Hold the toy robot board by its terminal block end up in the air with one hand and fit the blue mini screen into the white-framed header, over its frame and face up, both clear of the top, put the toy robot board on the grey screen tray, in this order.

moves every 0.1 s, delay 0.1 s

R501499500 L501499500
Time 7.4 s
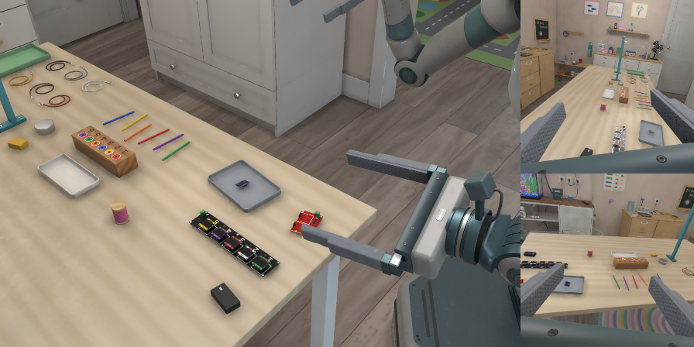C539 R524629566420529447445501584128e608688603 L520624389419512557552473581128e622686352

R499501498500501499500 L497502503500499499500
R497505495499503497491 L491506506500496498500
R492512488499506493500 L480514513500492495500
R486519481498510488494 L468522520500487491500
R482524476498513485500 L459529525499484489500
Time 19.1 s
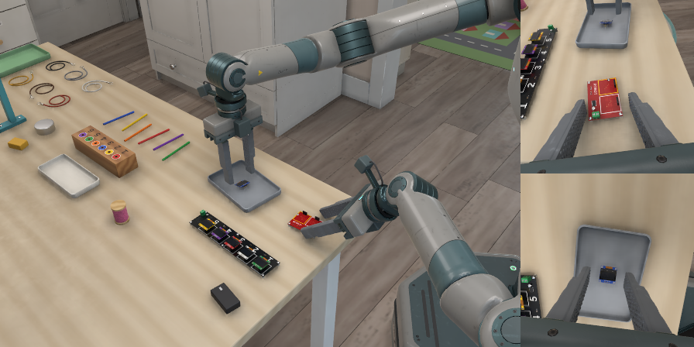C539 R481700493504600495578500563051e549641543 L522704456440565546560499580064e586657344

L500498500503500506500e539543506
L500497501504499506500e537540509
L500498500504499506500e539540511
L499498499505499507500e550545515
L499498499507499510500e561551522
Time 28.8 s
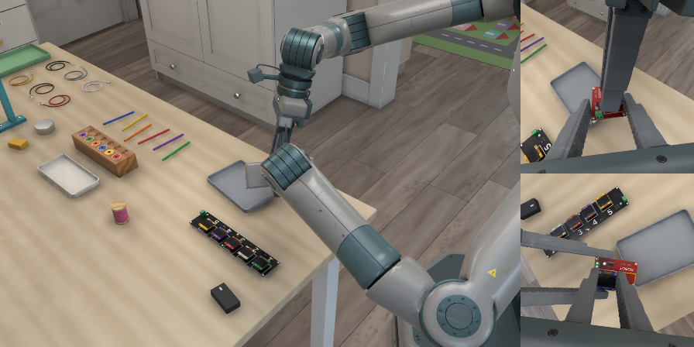C539 R501681472476594475489523597026e551643562 L500683471490566575599501512049e566666366

R501505499
R501505499
R501506499
hold
R501505499
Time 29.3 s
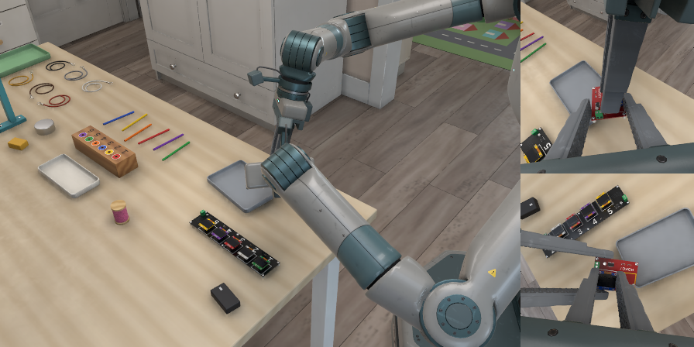C539 R501682471477594475489523597026e552643562 L500683471490566574599501512049e566666366

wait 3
R501501500
R501500500
R501499500
R501498501
R501497501
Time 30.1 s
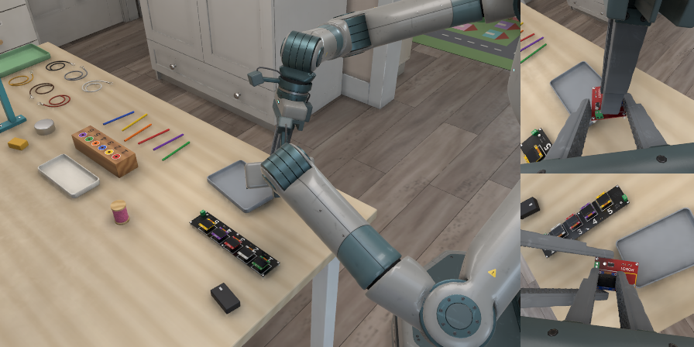C539 R501682471476594475489523597026e552643562 L500683471490566575599501512049e566666366

R501497501
hold
hold
hold
R501499500500500500510
R501499500500500500507
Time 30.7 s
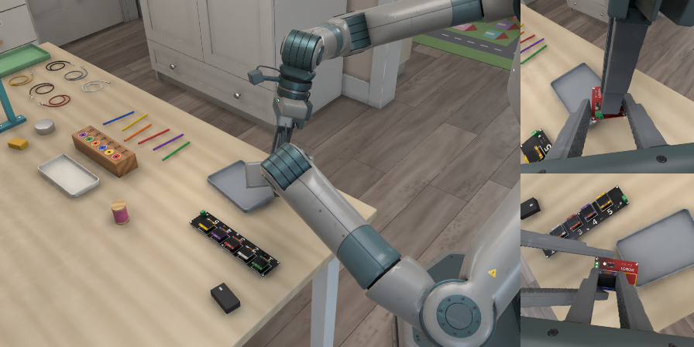C539 R501682471476594475489523597028e552643562 L500683471490565575599501512049e566666366

hold
R501498501
R501496501
R501493502
R501488504
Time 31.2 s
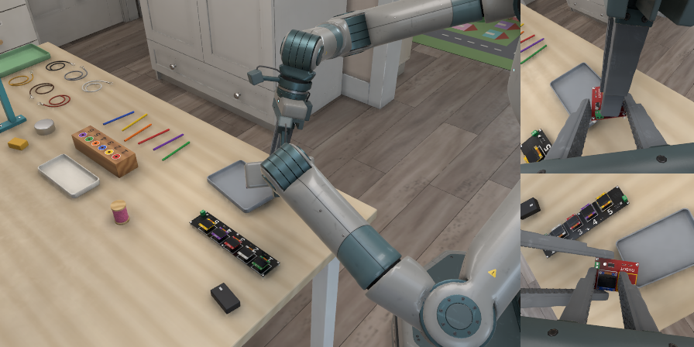C539 R501681471477594475489523597033e551642562 L500683471490565575599501512049e566666366

R502482507
R505476512
R510472520
R516472530500500500510
R523476539
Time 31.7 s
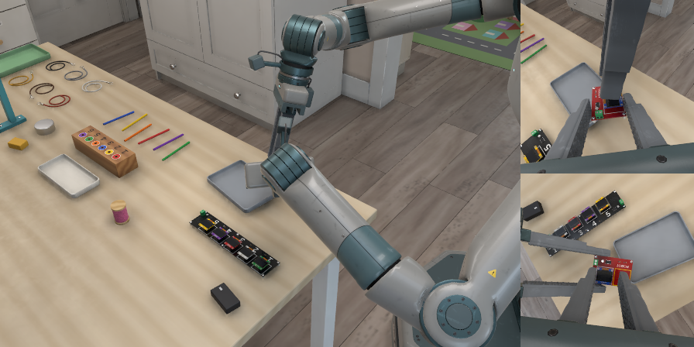C539 R503672476476594475489523597033e551638568 L500683471490565575599501512049e566666366

R528481546500499500523 L499500503501498500500
R531486551e517504546 L496503507502494501500
R530490548500500500509 L492506512504490501500
R525494540500500499500 L489510517505485502500
R518497528 L486512520507482503500
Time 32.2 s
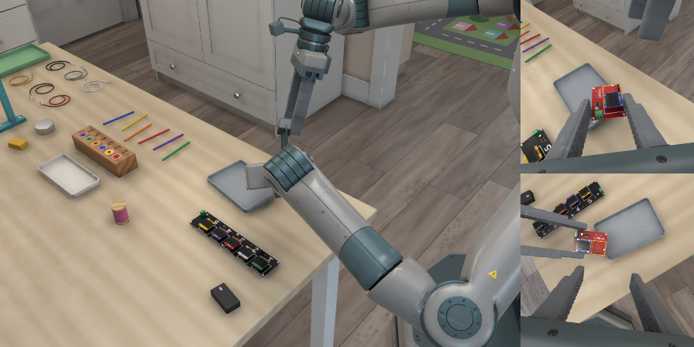C539 R514665496475593474488523597070e558639587 L498684474484563576598501520049e568669368

R510498516 L484513522508480504500
L483513522508480504500
L483514521508480504500
L483515521508480503500
L484518520508480503500
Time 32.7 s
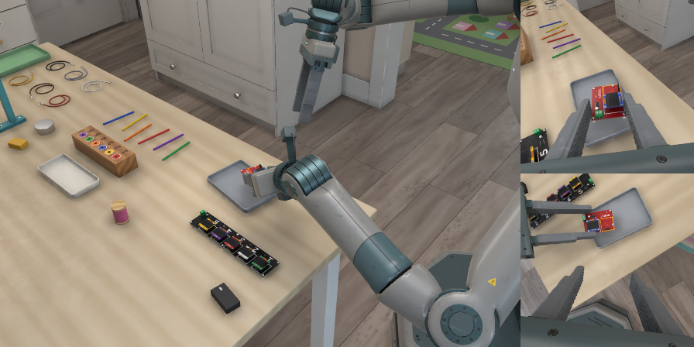C539 R517665501476594475488523597070e559639590 L490691483459553574588501547049e575682375

L487517516507483503500
L491514511505487502500
L495509507503492502500
hold
hold
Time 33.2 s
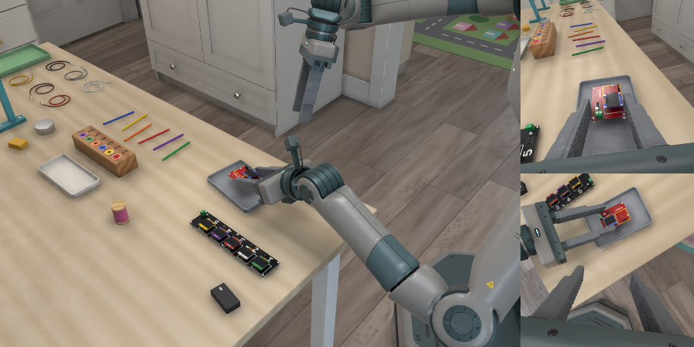C539 R517665501477594475488523597070e559639590 L485697488443546568577499564049e581693385

hold
hold
L501501500
L500504501
L499508501
L499510501
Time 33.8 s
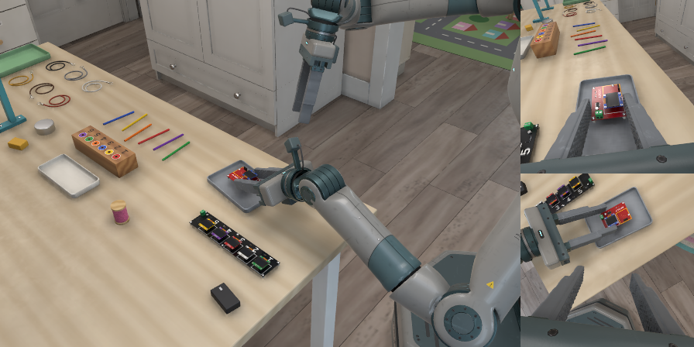C539 R517665501476594475488523597070e559639590 L485699488442545568576500565049e582693386

L499510501
L500509501
hold
L501503500
hold
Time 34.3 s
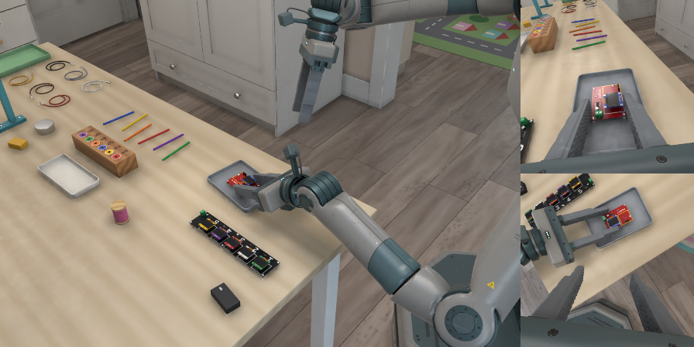C539 R517665501477594475488523597070e559639590 L484702489442545568576499565049e583694386

hold
L501499500499500499500
hold
L501500500499500500510
L501500500500500500509
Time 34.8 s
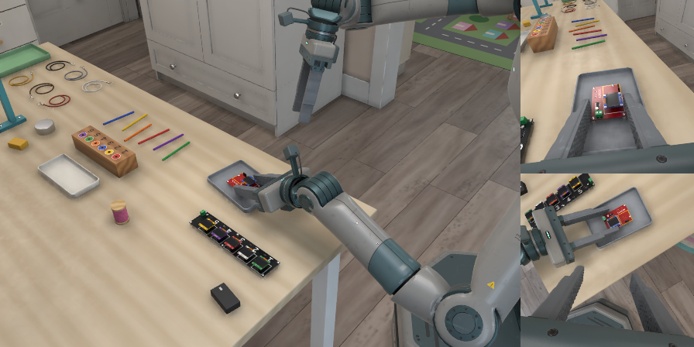C539 R517665501476594475488523597070e559639590 L484702489443546568576500565049e583694386

hold
hold
L500496500
L501493500
L502485499
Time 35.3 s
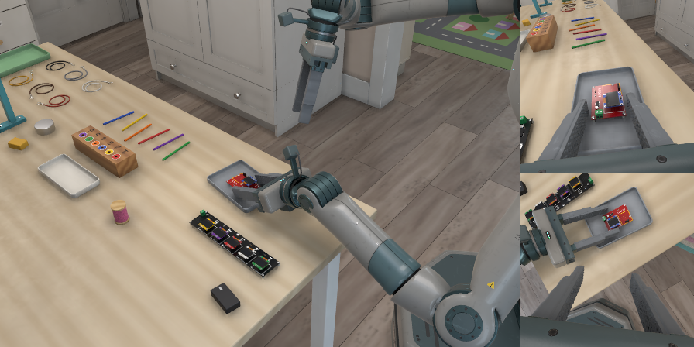C539 R517665501477594475488523597070e559639590 L484702489443546568576499565058e582694386

L505475496500500500503
L509466491500500500510
L514459484
L518455479500500500512
L521454475
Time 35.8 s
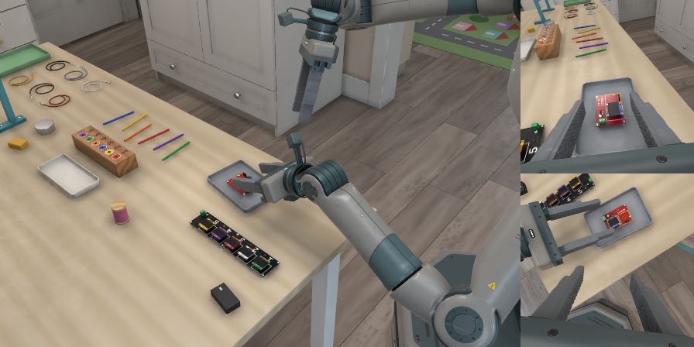C539 R517665501477594475488523597070e559639590 L488690485443546568576499565079e581690381

L520460478500501500505
L516470483
L510481490
hold
hold
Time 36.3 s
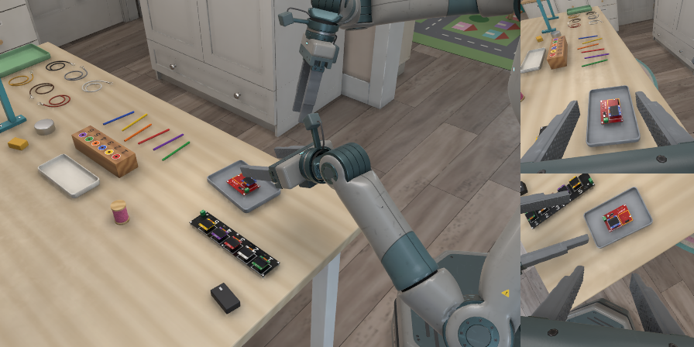C539 R517665501477594475488523597070e559639590 L494676477443546568576499565085e581685373

hold
hold
hold
hold
hold
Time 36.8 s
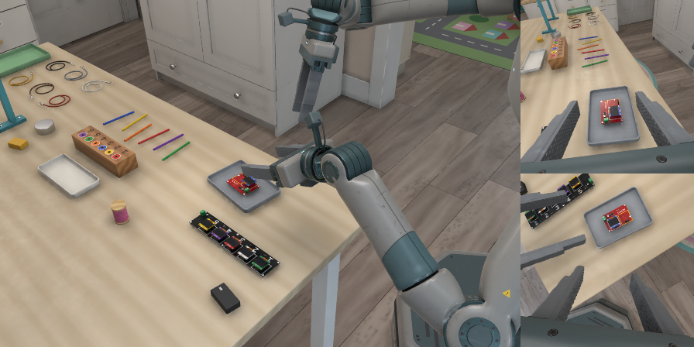C539 R517665501477594475488523597070e559639590 L494676477443546568577499564085e581685373

hold
hold
hold
hold
hold
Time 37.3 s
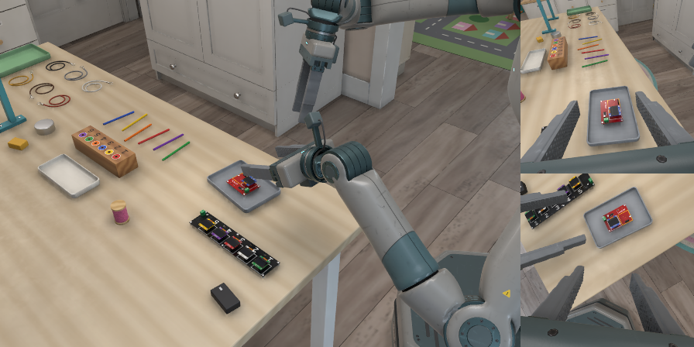C539 R517665501477594475488523597070e559639590 L494676477443546568577499564085e581685373

done
